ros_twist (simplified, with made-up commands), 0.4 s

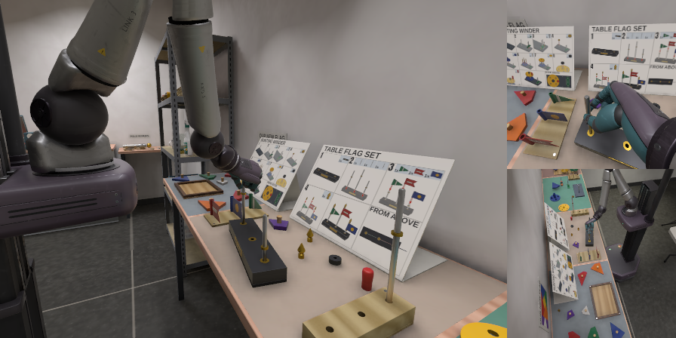R 461 27 160, 23 58 -78, 95 -32 5, 0, tips 16 37 124, 17 56 125, 7 45 62, -10 43 56, -22 42 51. Base. Camera 63 -586 353, 57 80 -19, 82 -58 0

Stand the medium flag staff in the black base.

twist: {linear: {x: 0.000, y: 0.001, z: -0.024}, angular: {x: 0.00, y: 0.00, z: 0.00}}
gripper: {position: 0.000}
thumb: {thumb_x: 0.000, thumb_y: 0.000, thumb_z: 0.000}
index: {index_x: 0.000, index_y: 0.000, index_z: 0.000}
middle: {middle_x: 0.000, middle_y: 0.000, middle_z: 0.000}
ring: {ring_x: 0.000, ring_y: 0.000, ring_z: 0.000}
little: {little_x: 0.000, little_y: 0.000, little_z: 0.000}
cmd_vel: {linear: {x: 0.000, y: 0.000}, angular: {z: 0.000}}
